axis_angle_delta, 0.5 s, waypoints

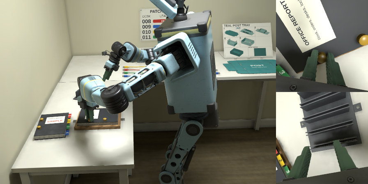R 486 -53 985, 41 17 -90, -5 -98 -21, 45. L 444 294 903, 0 0 -100, -93 36 0, 17. Base. Camera -191 1502 1692, 26 -86 -43, -96 -28 -2

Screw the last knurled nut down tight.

right position: 0.0 0.0 0.0
left position: 0.0 0.3 0.1; rotation: 0.00 0.00 -1.00 61.5; gripper: 0.0
base: 0.0 0.0 0.0
